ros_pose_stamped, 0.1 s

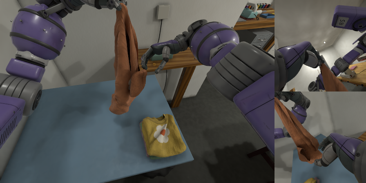R 549 12 249, -73 35 -59, 44 90 0, 43, tips 15 18 124, 21 76 125, 4 76 125, -13 76 121. L 486 104 468, -21 -88 -43, 10 42 -90, 0, tips 12 -48 122, 22 -47 125, 3 -48 126, -13 -47 122. Base. Head 8 48. Camera 152 11 544, 66 9 -74, 14 -99 0
right_pose: {position: {x: 0.5492, y: 0.0123, z: 0.2495}, orientation: {x: -0.200, y: -0.869, z: -0.102, w: 0.442}}
right_gripper: {position: 0.0431}
right_thumb: {thumb_x: 0.0150, thumb_y: 0.0177, thumb_z: 0.1244}
right_index: {index_x: 0.0213, index_y: 0.0756, index_z: 0.1252}
right_middle: {middle_x: 0.0043, middle_y: 0.0761, middle_z: 0.1251}
right_ring: {ring_x: -0.0127, ring_y: 0.0764, ring_z: 0.1215}
left_pose: {position: {x: 0.4861, y: 0.1039, z: 0.4684}, orientation: {x: -0.098, y: -0.841, z: 0.529, w: 0.063}}
left_gripper: {position: 0.0000}
left_thumb: {thumb_x: 0.0120, thumb_y: -0.0482, thumb_z: 0.1219}
left_index: {index_x: 0.0218, index_y: -0.0468, index_z: 0.1245}
left_middle: {middle_x: 0.0030, middle_y: -0.0482, middle_z: 0.1258}
left_ring: {ring_x: -0.0126, ring_y: -0.0471, ring_z: 0.1218}
base: {forward: 0.0000, left: 0.0000, turn_left: 0.000}
head: {pan: 0.139, tilt: 0.836}

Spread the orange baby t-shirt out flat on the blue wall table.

right_pose: {position: {x: 0.5503, y: 0.0115, z: 0.2495}, orientation: {x: -0.200, y: -0.869, z: -0.102, w: 0.442}}
right_thumb: {thumb_x: 0.0149, thumb_y: 0.0174, thumb_z: 0.1240}
right_middle: {middle_x: 0.0043, middle_y: 0.0761, middle_z: 0.1250}
right_ring: {ring_x: -0.0121, ring_y: 0.0767, ring_z: 0.1218}
left_pose: {position: {x: 0.4873, y: 0.1031, z: 0.4673}, orientation: {x: -0.100, y: -0.844, z: 0.524, w: 0.061}}
left_thumb: {thumb_x: 0.0212, thumb_y: -0.0829, thumb_z: 0.0988}
left_index: {index_x: 0.0178, index_y: -0.0228, index_z: 0.1105}
left_middle: {middle_x: 0.0057, middle_y: -0.0339, middle_z: 0.1174}
left_ring: {ring_x: -0.0126, ring_y: -0.0470, ring_z: 0.1218}
